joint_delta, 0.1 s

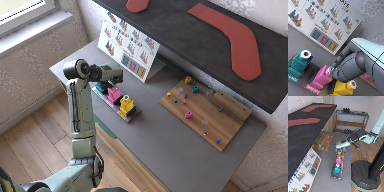R joints -63 18 105 -31 -95 41, 420 464 146, 6 1 -100, 98 20 6, 1, tips 19 41 149, 22 68 151, 8 53 78, -13 50 70. Torso joints 694. Base. Camera 237 -91 888, 30 46 -83, 83 -56 -1

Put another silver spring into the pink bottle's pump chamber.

R500500499500500500501t500499500i500500500m500500500r500500500 B500500500
